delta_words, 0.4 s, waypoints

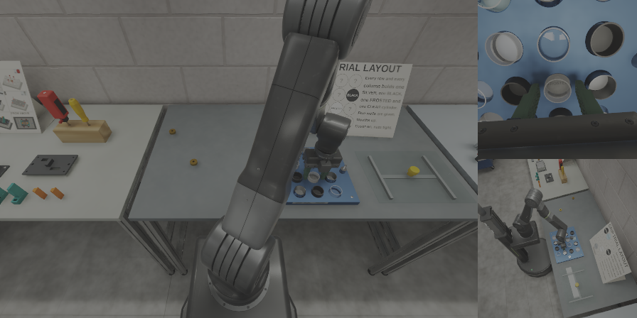R 272 634 474, 0 100 0, 100 0 0, 52. Base. Head 0 49. Camera 670, 0 75 66, 100 0 0

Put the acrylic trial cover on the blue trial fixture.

R right 7 up 28 away 1 tipaway 0 B500500500 E499500
